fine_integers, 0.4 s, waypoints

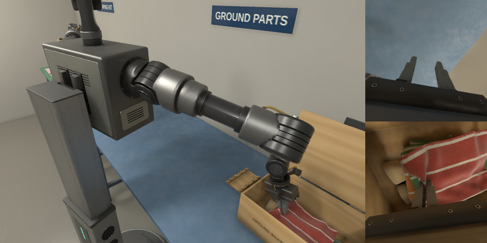R 318 -651 81, 2 -28 -96, -24 -93 26, 4. L 410 380 238, 0 0 -100, -100 0 0, 42. Base. Camera -370 -711 803, 68 54 -49, 62 -79 -1
31782,-65099,8053,28449,-3388,807,443,40976,38013,23824,22211,-22210,5,4196,0,0,0

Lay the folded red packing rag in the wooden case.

32125,-64034,8069,29879,-3649,1109,3943,40978,38020,23821,22210,-22209,7,4196,-16,0,-1
